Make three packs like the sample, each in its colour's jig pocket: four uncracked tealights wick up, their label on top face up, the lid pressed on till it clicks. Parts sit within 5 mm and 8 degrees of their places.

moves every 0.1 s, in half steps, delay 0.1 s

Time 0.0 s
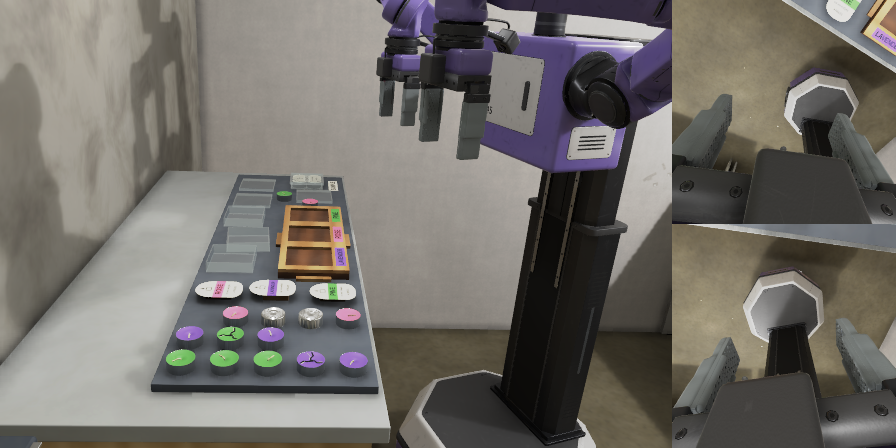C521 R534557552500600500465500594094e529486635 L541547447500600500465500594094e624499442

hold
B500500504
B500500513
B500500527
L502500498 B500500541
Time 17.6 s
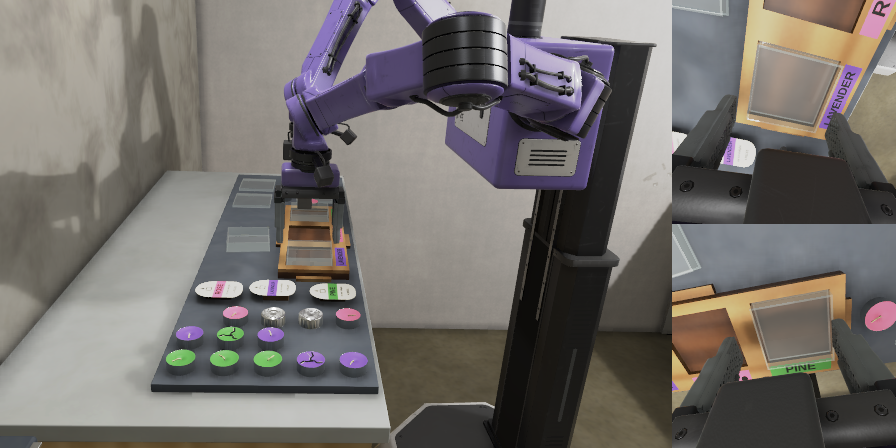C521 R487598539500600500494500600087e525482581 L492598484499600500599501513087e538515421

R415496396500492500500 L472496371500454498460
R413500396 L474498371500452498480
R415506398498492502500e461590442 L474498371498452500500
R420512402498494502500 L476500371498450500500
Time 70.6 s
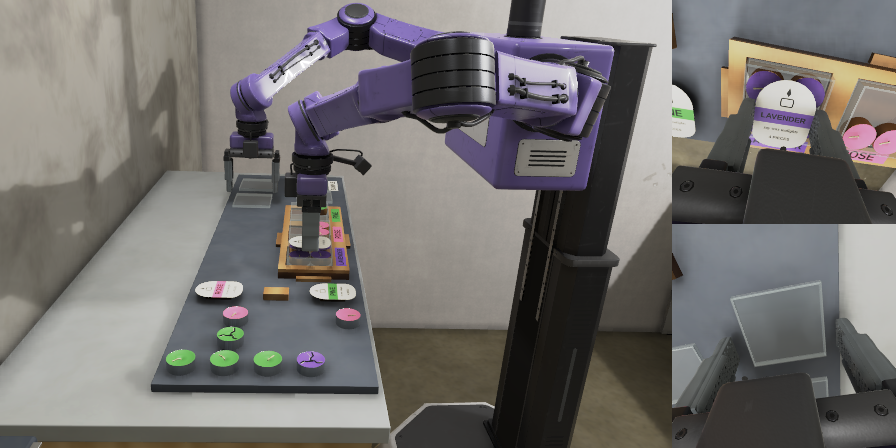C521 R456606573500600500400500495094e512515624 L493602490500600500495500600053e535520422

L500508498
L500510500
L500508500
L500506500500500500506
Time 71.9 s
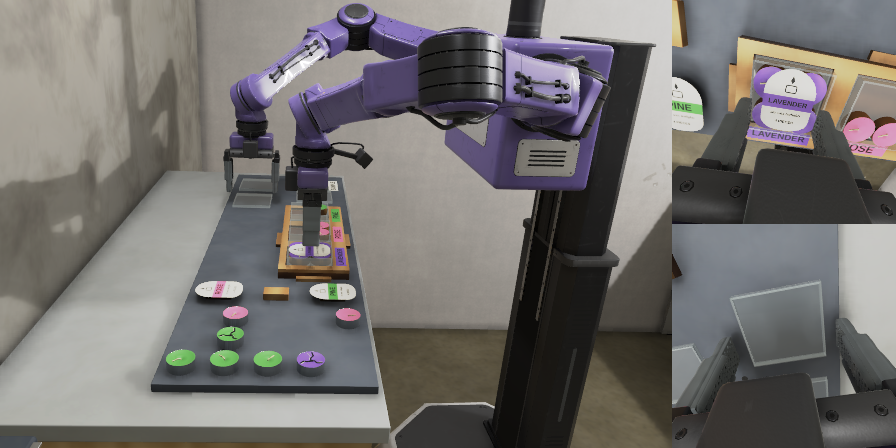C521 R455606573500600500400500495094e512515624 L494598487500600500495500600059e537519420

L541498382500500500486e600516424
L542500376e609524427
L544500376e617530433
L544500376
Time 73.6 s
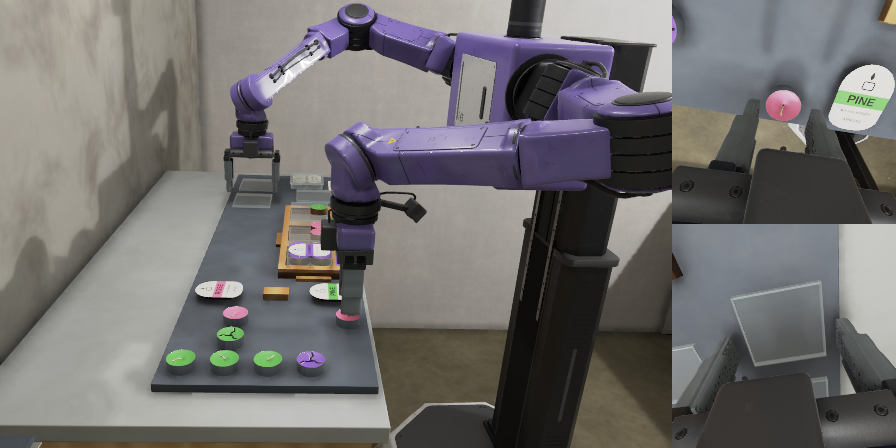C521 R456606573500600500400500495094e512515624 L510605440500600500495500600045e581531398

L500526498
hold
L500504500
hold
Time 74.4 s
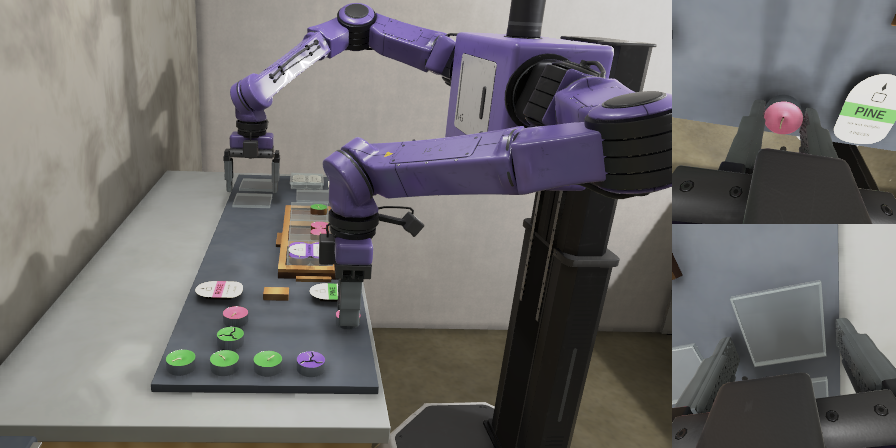C521 R456606573500600500400500495094e512515624 L510610440500600500495500600035e580532398

L500496500
L500474500
L498450506
L491432532
L483430563
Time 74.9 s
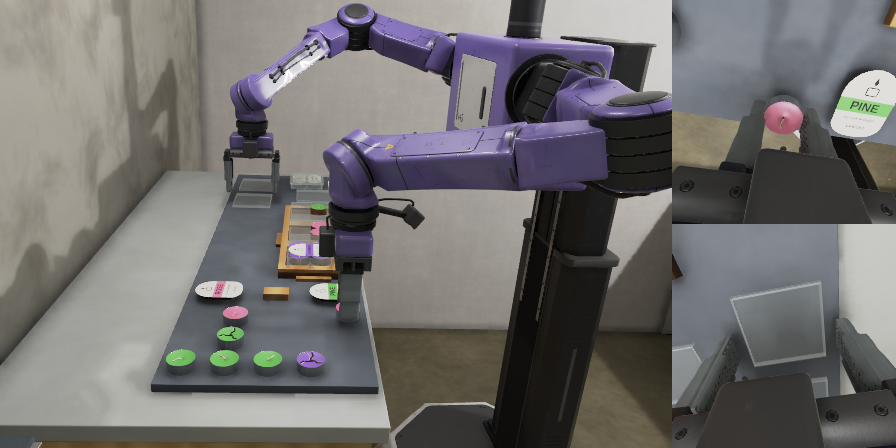C521 R456606573500600500400500495094e512515624 L510605440500600500495500600035e580531398

L474450597e419464516
L466472623e386460531
L462490636e372460542
L461496642e365462558
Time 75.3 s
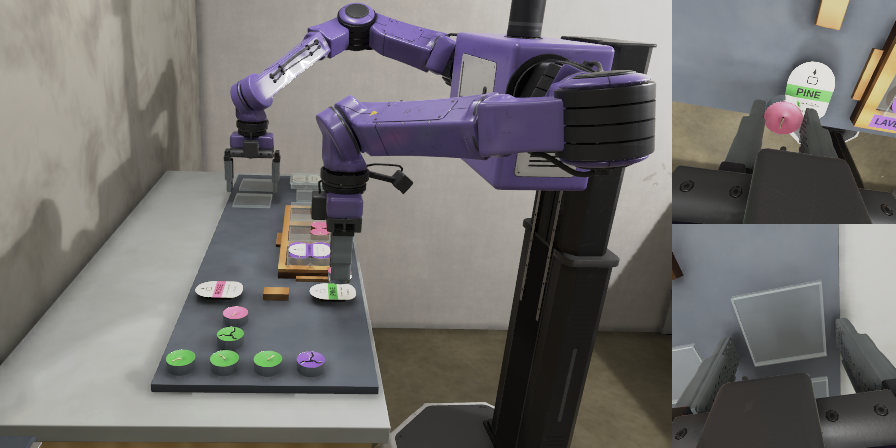C521 R456606573500600500400500495094e512515624 L506597455500600499495501600035e570527400

L461500644e369468568
L461500644
L461500646
L461500646e387478601
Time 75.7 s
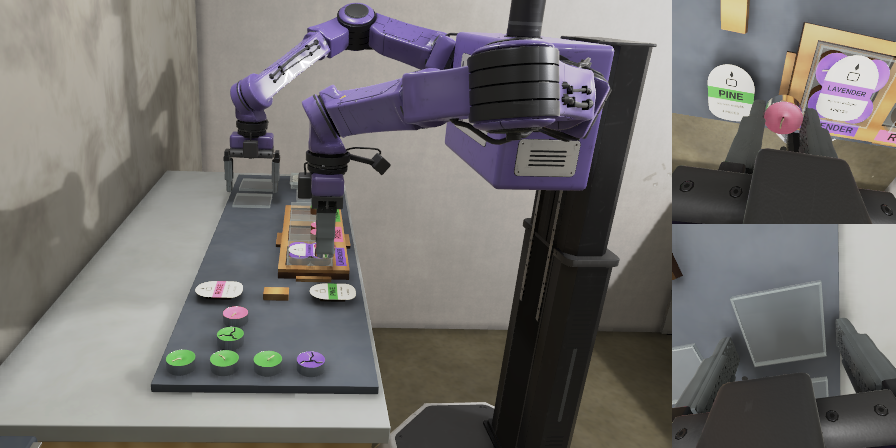C521 R456606573500600500400500495094e512514624 L498597480500600499495501600035e544519414

L459500646e397484607
L459500646e407494612
L459500644e417498618
L462504638e429504617
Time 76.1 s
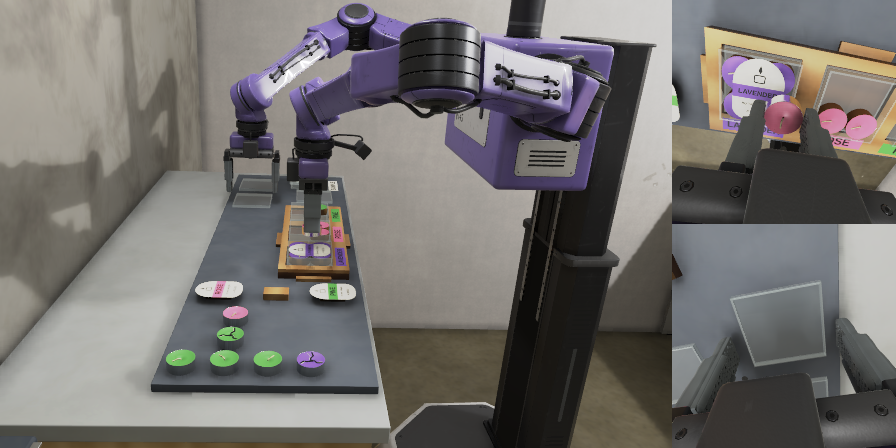C521 R456606573500600500400500495094e512515624 L493597500500600499495501600035e532517427

L469512619e443512606
L476516593e460516580
L485516557
L491510528
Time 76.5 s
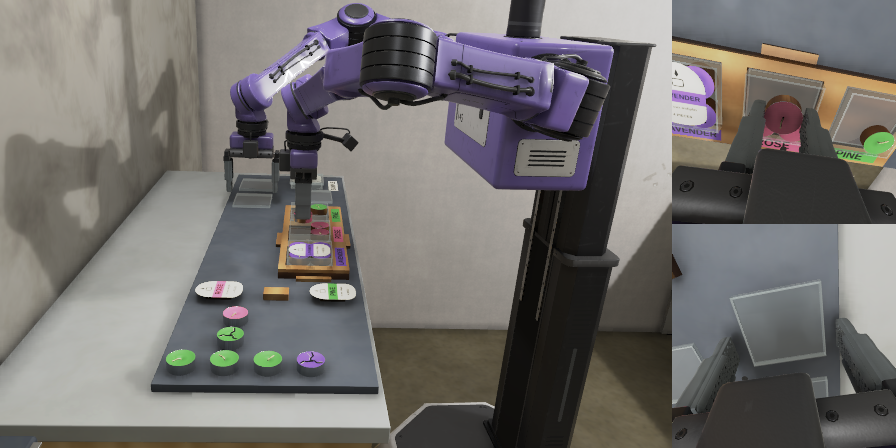C521 R455606573500600500400500495094e512514624 L488599519500600499495501600035e521519446

hold
hold
hold
hold
hold
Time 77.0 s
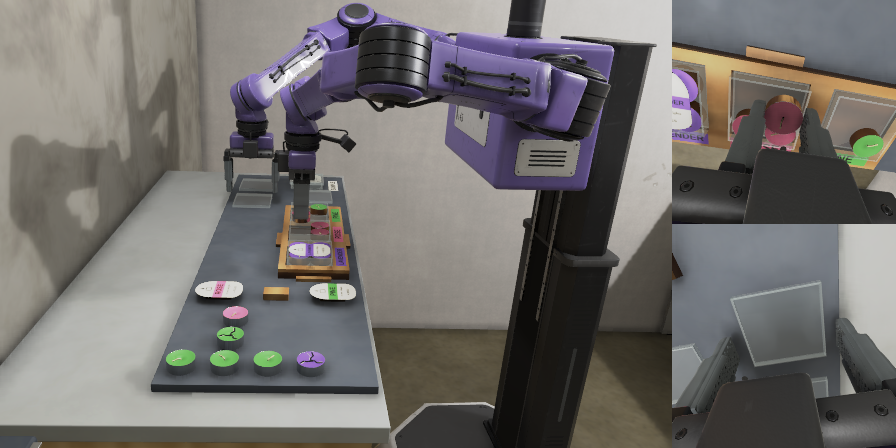C521 R456606573500600500400500495094e512514624 L487600520500600500495500600035e520519447

hold
L500500498
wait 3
L500506500
L500512498
L500522498
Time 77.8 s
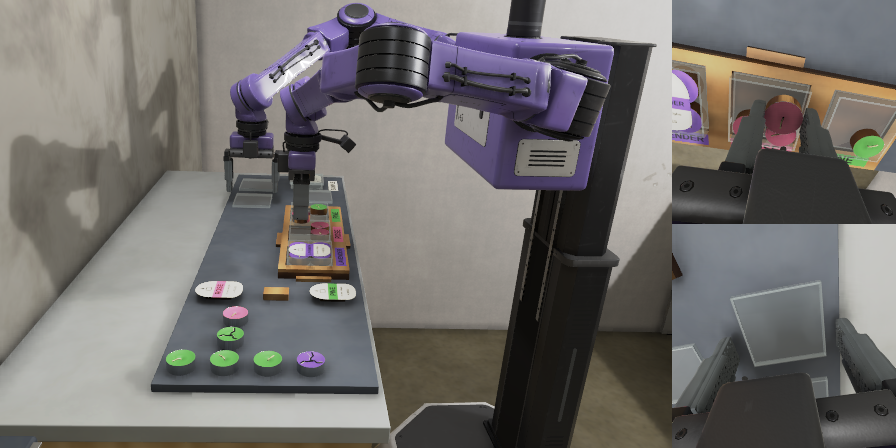C521 R456606573500600500400500495094e512514624 L487600520500600500495500600035e520519447

L500524500
L500520504
L500512508
L500506508
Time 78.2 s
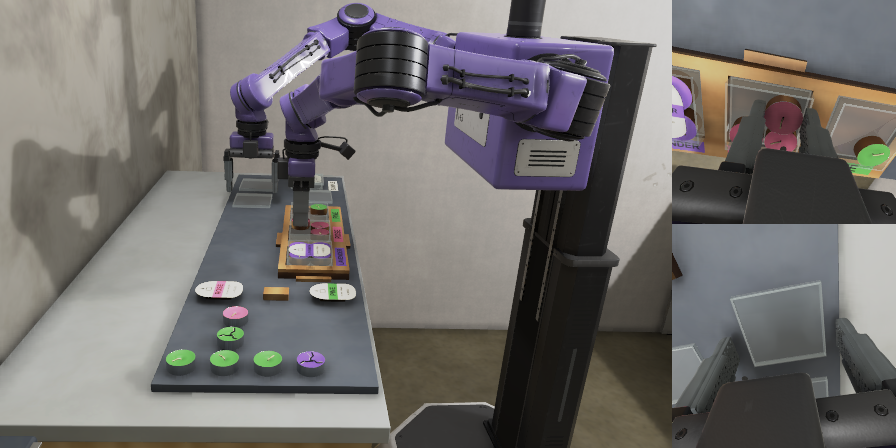C521 R456606573500600500400500495094e512514624 L487604520500600500495500600035e520521448

L500502506500500500507
hold
L500496502
L500474500
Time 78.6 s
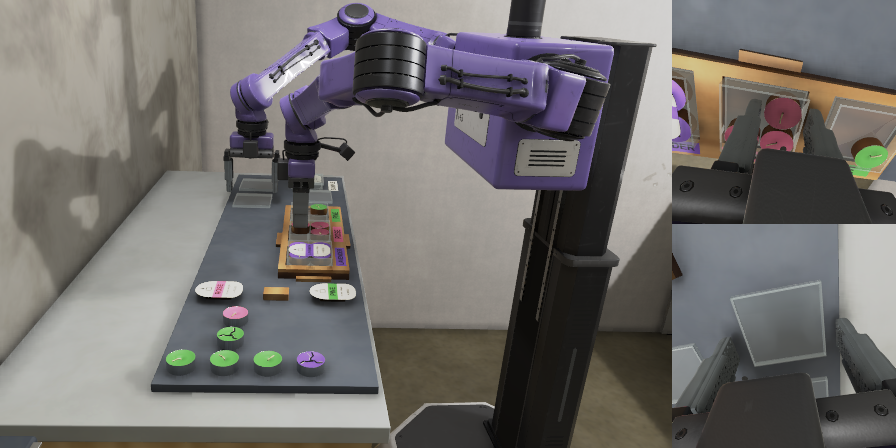C521 R456606573500600500400500495094e512514624 L487604521500600500495500600042e519521449

L498454494e509478486
L492454458e518482461
L482470415e529492431
L474488377e540502410
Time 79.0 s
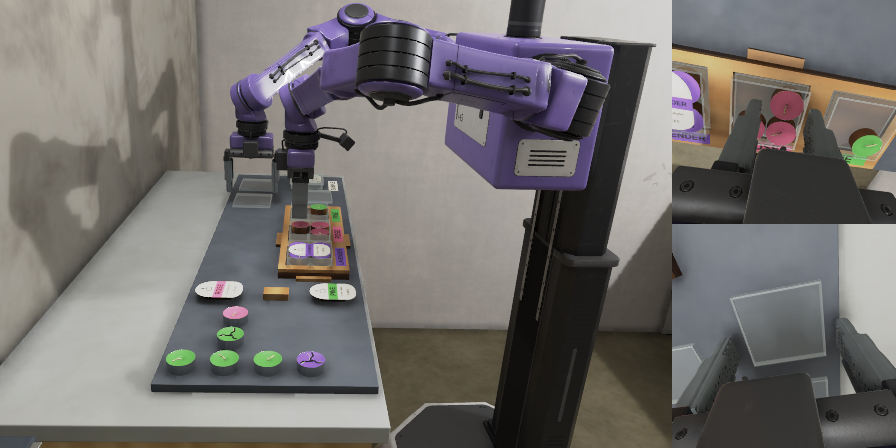C521 R456606573500600500400500495094e512515624 L486598516500600500495500600042e522519444

L468496358500500500504e549510402
L469500352
L469500352
L469500352e556514422
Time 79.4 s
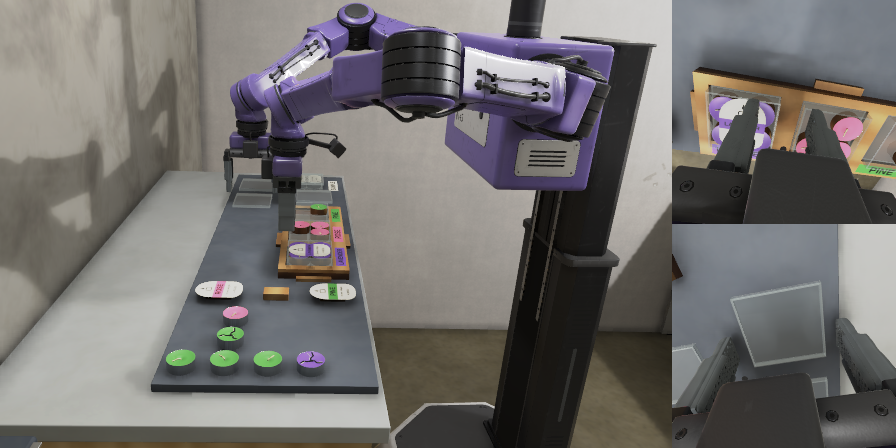C521 R455606573500600500400500495094e512515624 L481598494500600501495499600046e530520429

L469498352e557516429
L469500350e555520436
L469500350
L469500352
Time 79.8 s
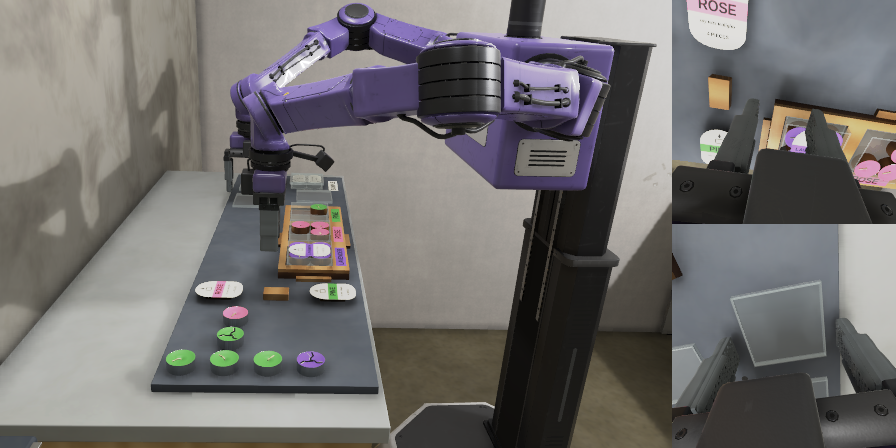C521 R456606573500600500400500495094e512514624 L476597470500600501495499600046e539523418

L469500352
L469504354e535514470
L470514362e529522475
L479532391
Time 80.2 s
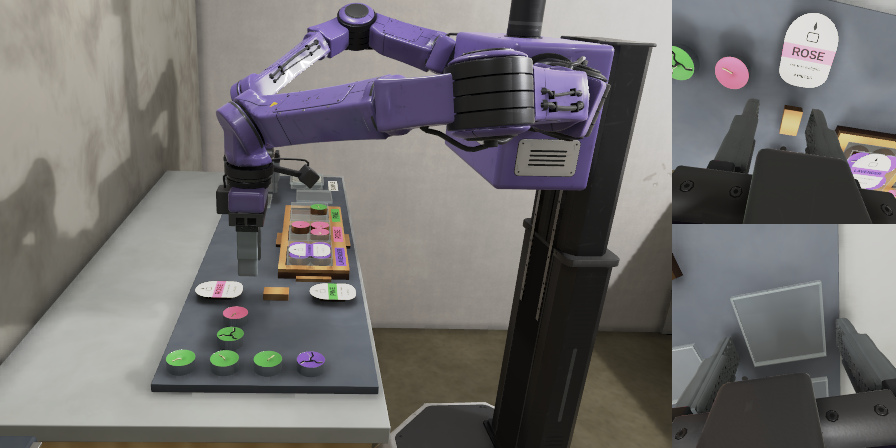C521 R456606573500600500400500495094e512515624 L471598447500600501495499600046e545525412

L485546425
L492540462
hold
hold
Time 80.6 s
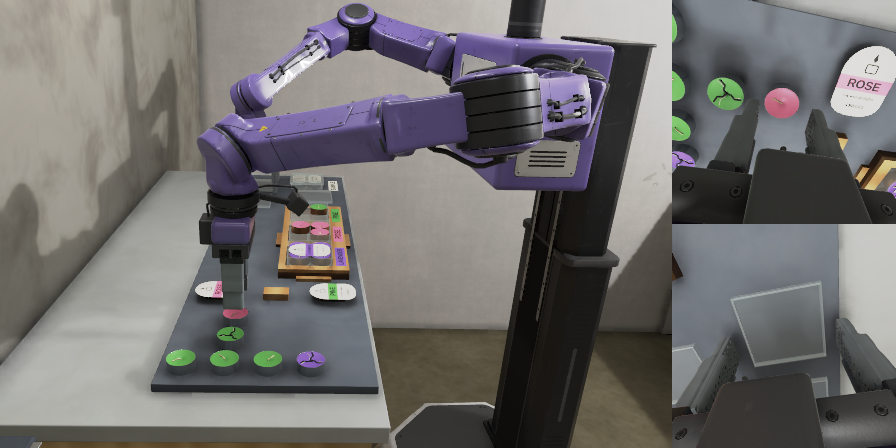C521 R456606573500600500400500495094e512515624 L469604438500600500495500600046e546527411

hold
hold
L500518500
L500532500
L500536500
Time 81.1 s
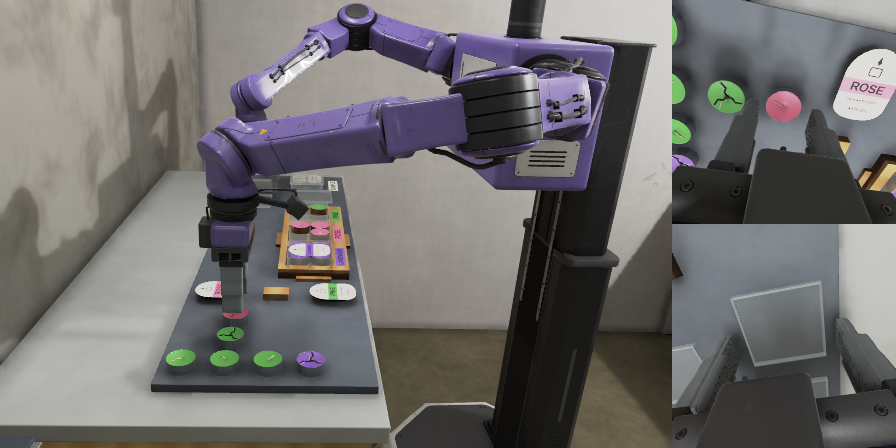C521 R456606573500600500400500495094e512515624 L469605438500600500495500600046e546528412

L500526500
L500514500
hold
hold
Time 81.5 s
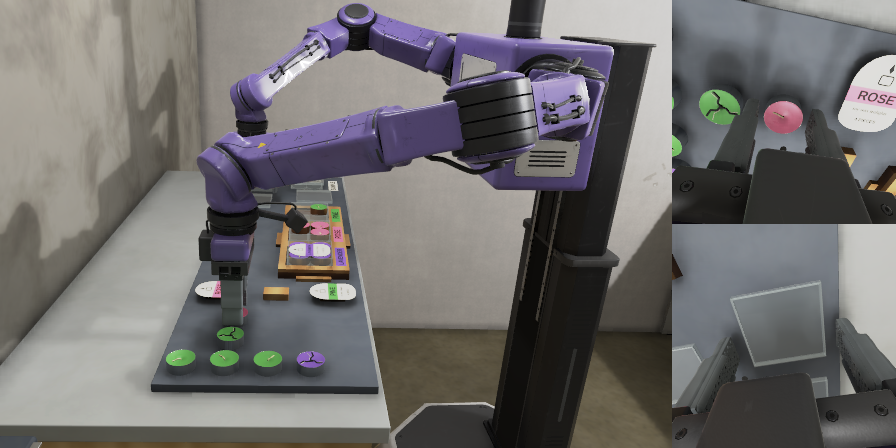C521 R456606573500600500400500495094e512515624 L469610438500600500495500600046e545529412

L500500500500500500486
hold
hold
hold
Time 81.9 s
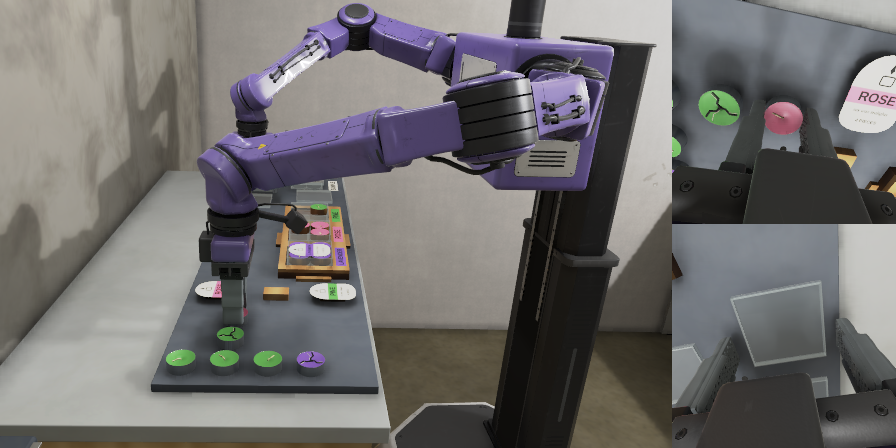C521 R456606573500600500400500495094e512515624 L469610438500600500495500600035e545530412

L500496500
L500474500
L502450504
L509432526e506478496
L516430555e502476500
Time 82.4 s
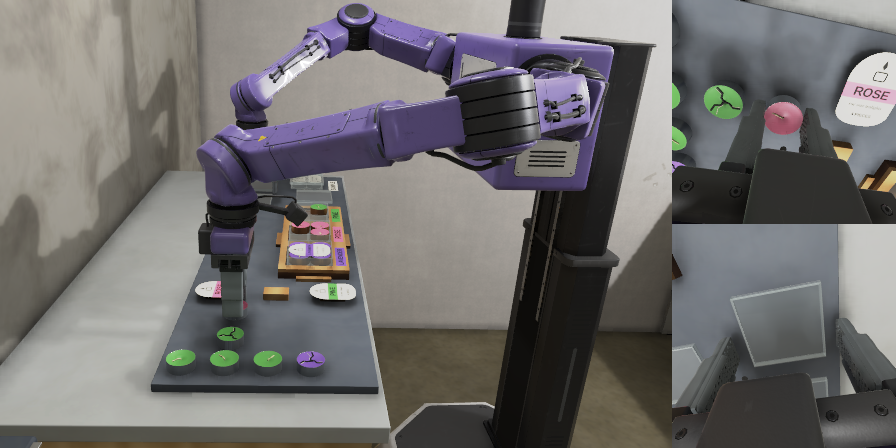C521 R455606573500600500400500495094e512515624 L469604438500600500495500600035e546527412

L524448589e492480508
L529470611e483478515
L532490626e473484523
L534496632e465486530
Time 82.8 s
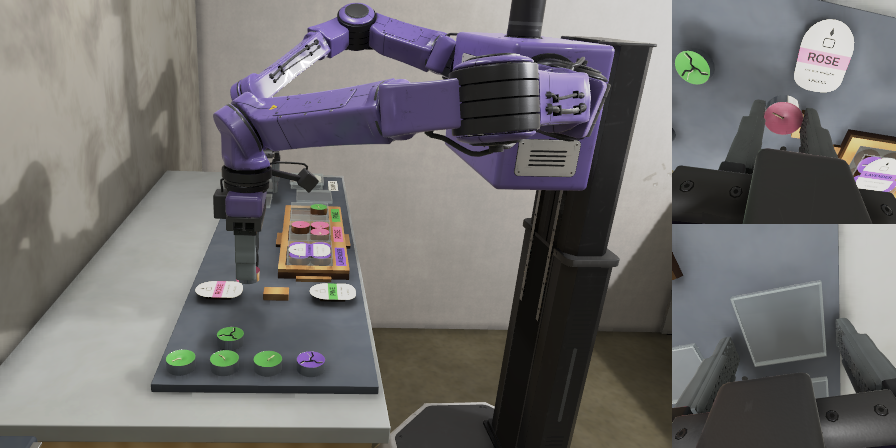C521 R456606573500600500400500495094e512514624 L472597451500600500495500600035e545525412

L534500632e460486536
L534500632e456486542
L534500632e454488546
L534500634e449484556
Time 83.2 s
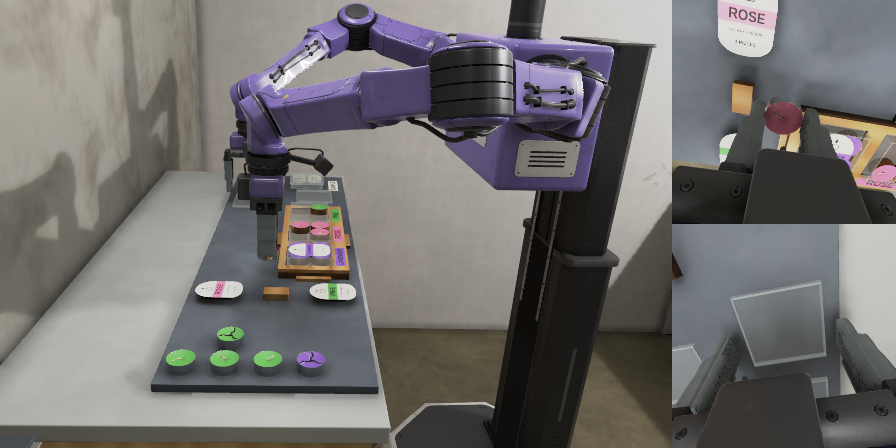C521 R456606573500600500400500495094e512515624 L478597475500600500495500600035e538522419

L536500634e449488560
L536500634e449486568
L534500632e451492570
L532502626
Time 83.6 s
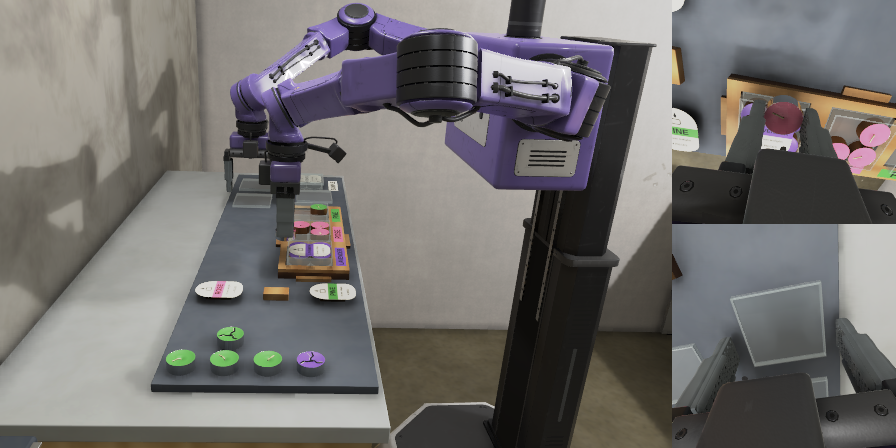C521 R456606573500600500400500495094e512515624 L483597493500600499495501600035e531520427

L527510605
L522516579
L514514549
hold
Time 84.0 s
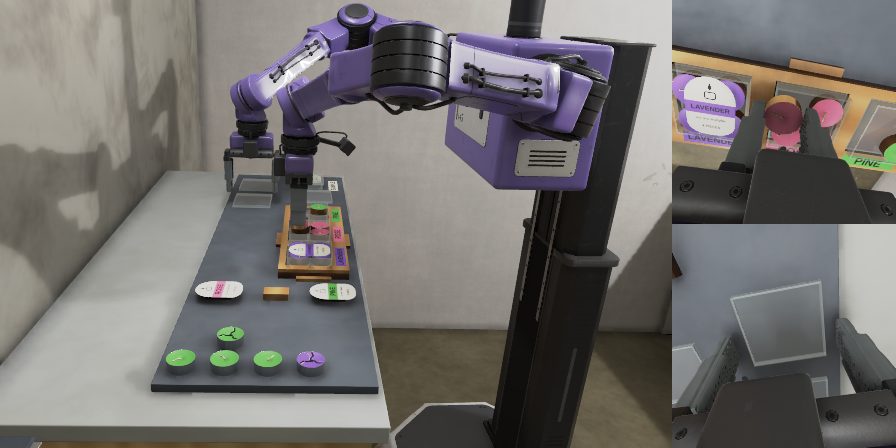C521 R456606573500600500400500495094e512515624 L487599510500600499495501600035e524519438

hold
hold
hold
L500508500
L500514498
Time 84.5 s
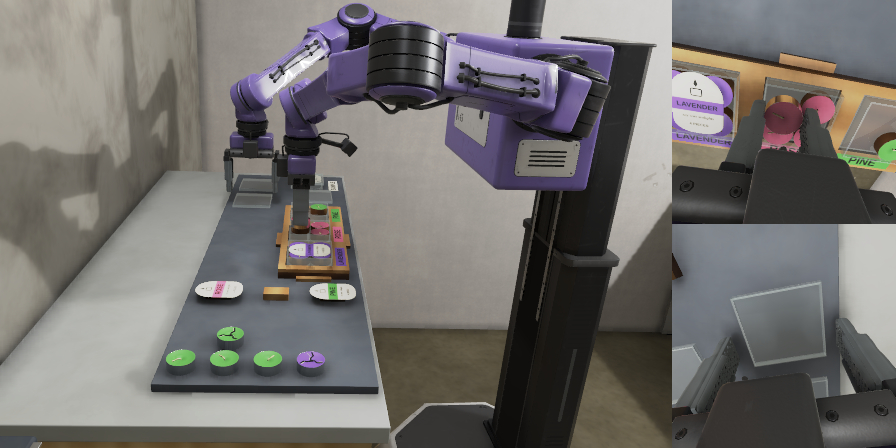C521 R456606573500600500400500495094e512515624 L487600512500600500495500600035e523519440

L500522498
L500524498e496518502
L502522500
L500514500500500500510
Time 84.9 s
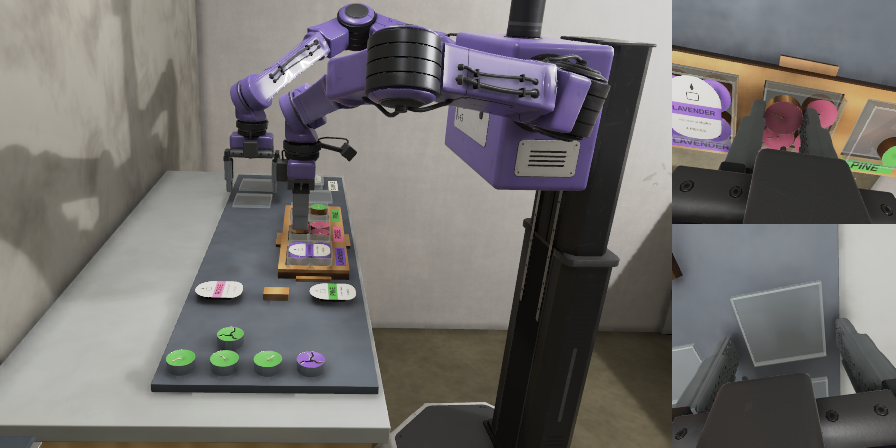C521 R456606573500600500400500495094e512515624 L487602511500600500495500600035e523520440

L500506500500500500507
L500498500
L500476500
L500454500
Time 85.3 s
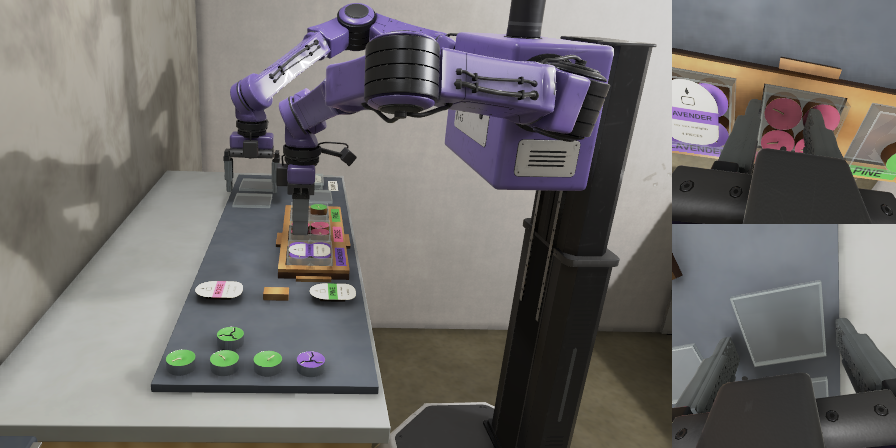C521 R456606573500600500400500495094e512515624 L487604511500600500495500600042e523521440

L500454500
hold
hold
hold
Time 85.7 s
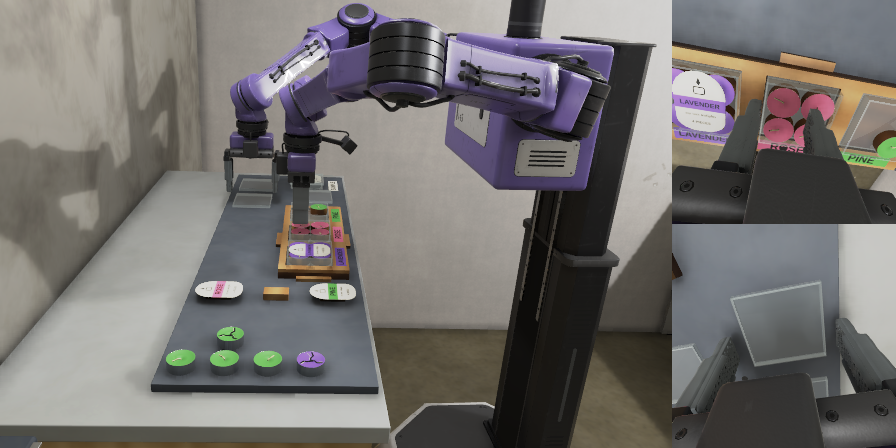C521 R456606573500600500400500495094e512515624 L487598511500600500495500600042e524518440

hold
L480500461e511512472
L460498420e522516451
L441498383e533520433
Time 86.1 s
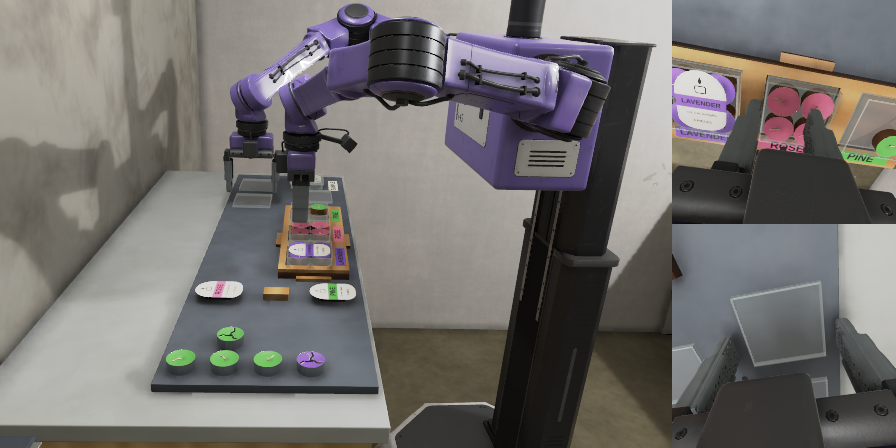C521 R456606573500600500400500495094e512515624 L486598509500600500495500600042e525519437

L434500367500500500522e537520434
L432500363e535518444
L430500365e532518451
L430498365e528514461
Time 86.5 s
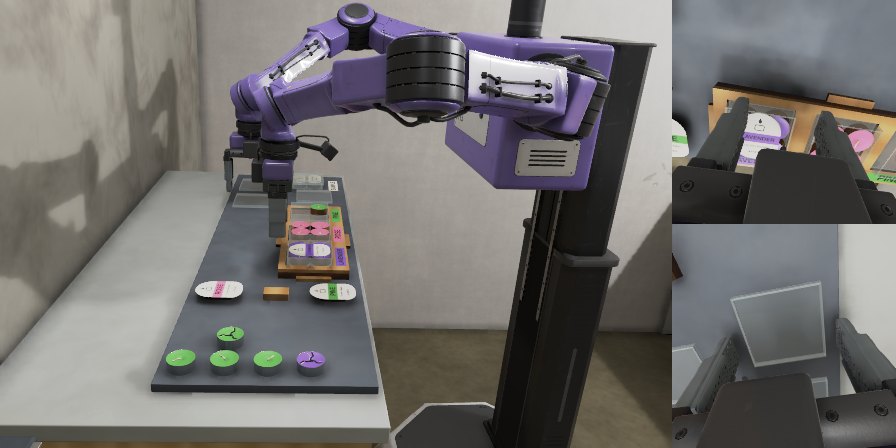C521 R456606573500600500400500495094e512514624 L477598492500600500495500600064e529521429

L430500365e524520467
L432506365
L436516373
L450534402
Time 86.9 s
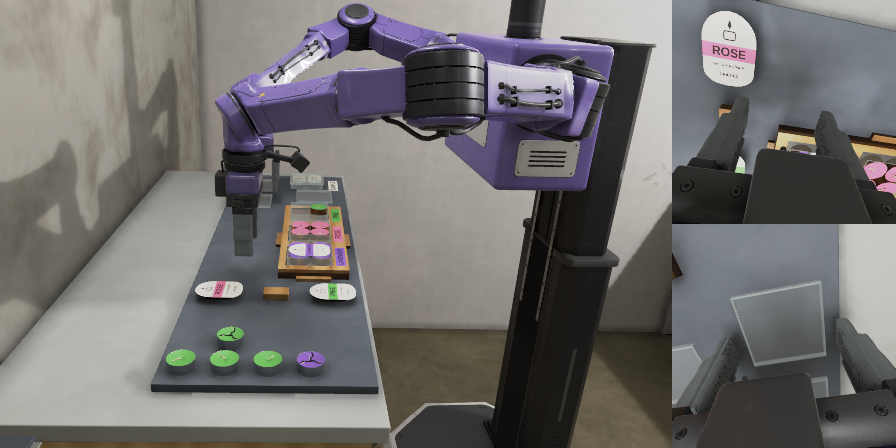C521 R456606573500600500400500495094e512515624 L465598468500600500495500600064e534525423

L467548434
L483542467
hold
L498510496
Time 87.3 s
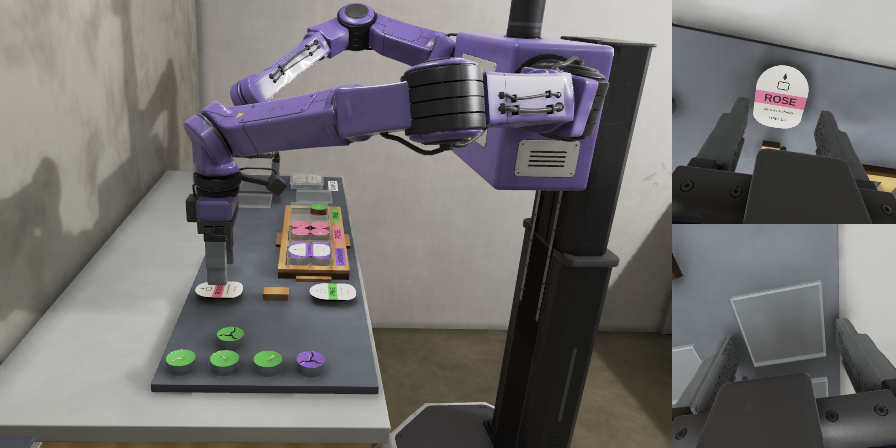C521 R455606573500600500400500495094e512515624 L460604457501600500495500600064e533528423

hold
hold
hold
L498518500
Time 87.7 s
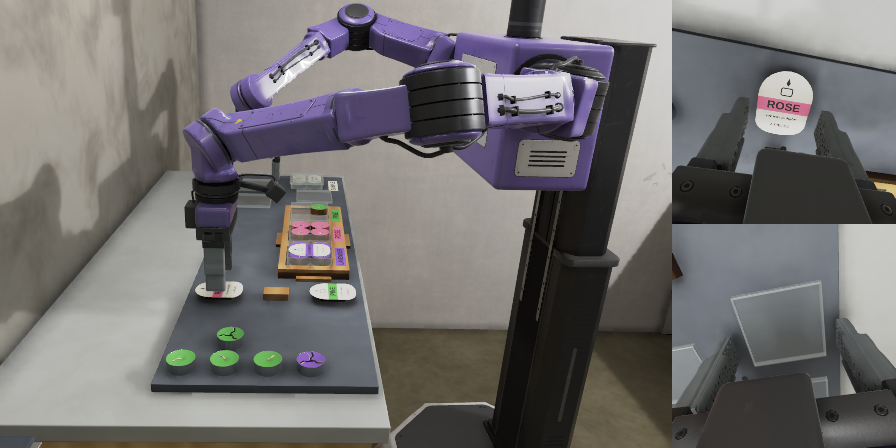C521 R456606573500600500400500495094e512515624 L459605457500600500495500600064e533528423

L498532500
L498536500e496522504
L500526500
hold
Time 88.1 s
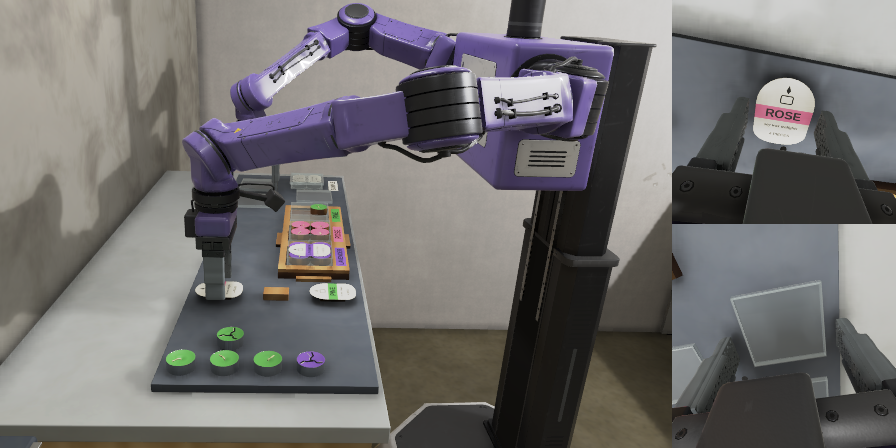C521 R456606573500600500400500495094e512515624 L459609457500600500495500600064e533530424

hold
hold
L500500500500500500491
hold
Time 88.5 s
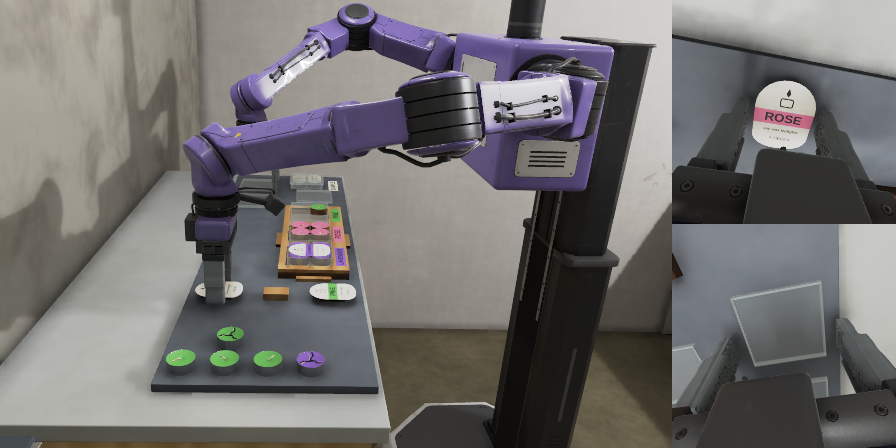C521 R456606573500600500400500495094e512515624 L459610457500600500495500600064e533531424

hold
hold
hold
hold
L500500500500500500497
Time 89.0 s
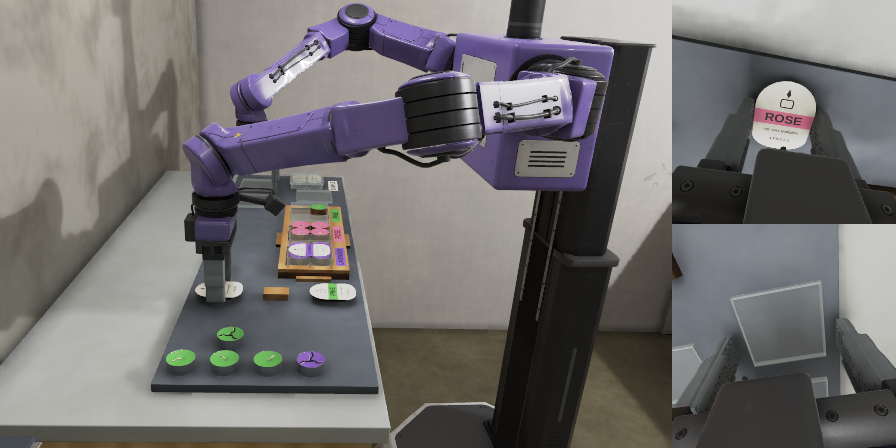C521 R456606573500600500400500495094e512515624 L459610456500600500495500600055e532531424

hold
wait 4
L500486500
L500462500
L507438514
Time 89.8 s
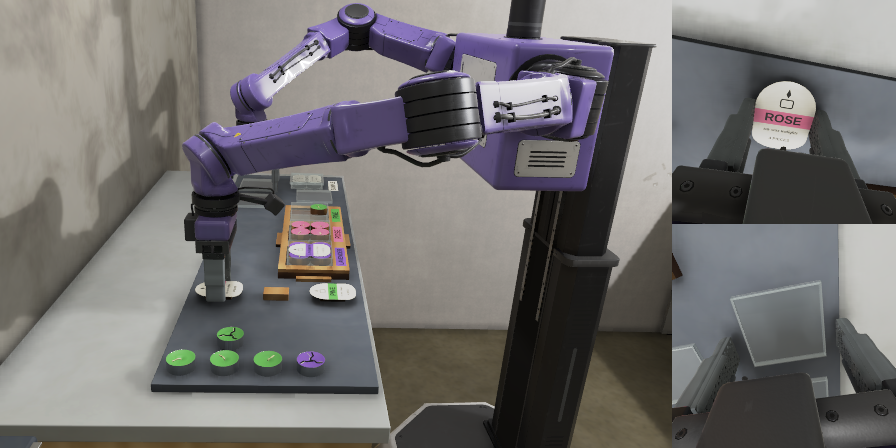C521 R456606573500600500400500495094e512515624 L459609456500600500495500600053e532531424

L520424537
L539434568e506464496
L554456597e502472502
L563480615e493478512
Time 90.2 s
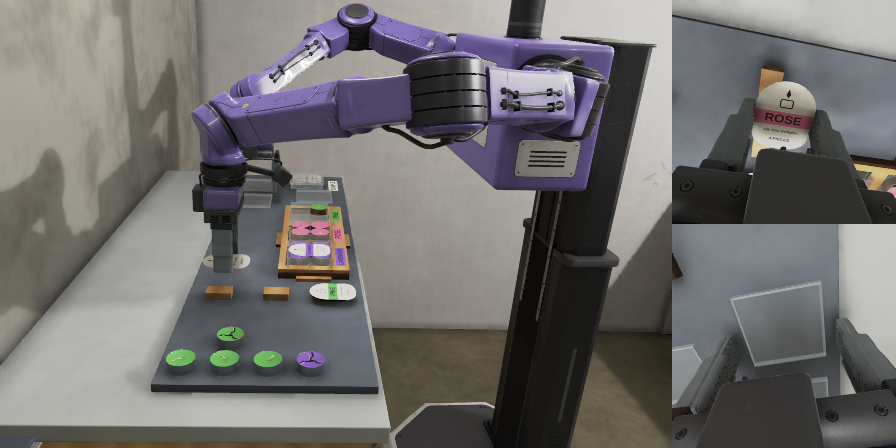C521 R456606573500600500400500495094e512515624 L462599463500600500495500600053e534525423

L568492623e485480521
L570498625e481482527
L572500627e476486533
L572500627
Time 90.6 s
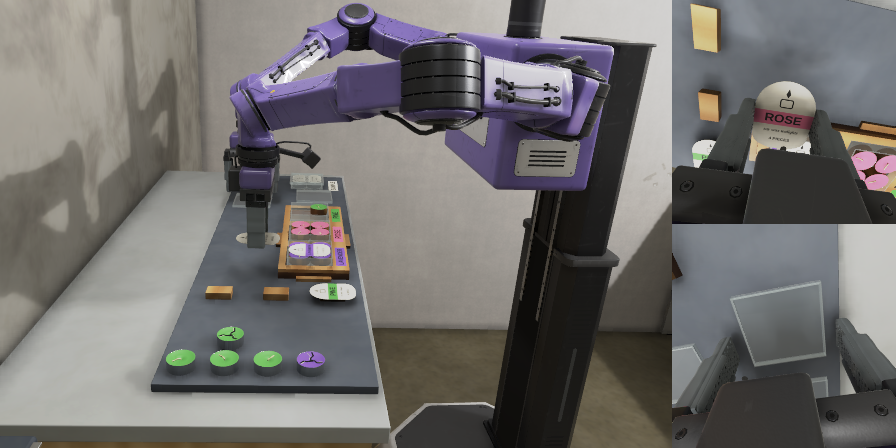C521 R455606573500600500400500495094e512515624 L473597482500600499495501600053e532522425

L570500627
L570502625e465484558
L568504625e465488562
L561512611
